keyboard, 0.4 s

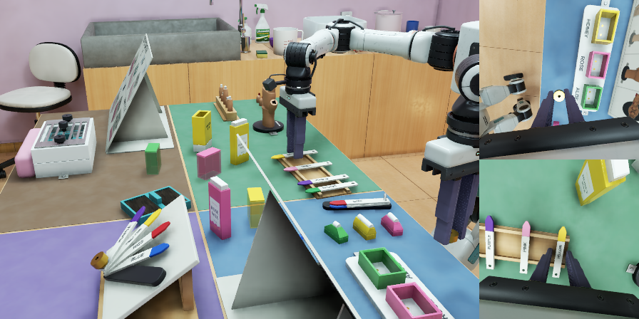R 145 497 1206, 0 100 0, -31 0 95, 34. L 343 429 682, 0 100 0, -89 0 -45, 25. Base. Camera 1342, 0 40 92, 100 1 0

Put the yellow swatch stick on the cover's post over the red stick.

R> x34 L> x25
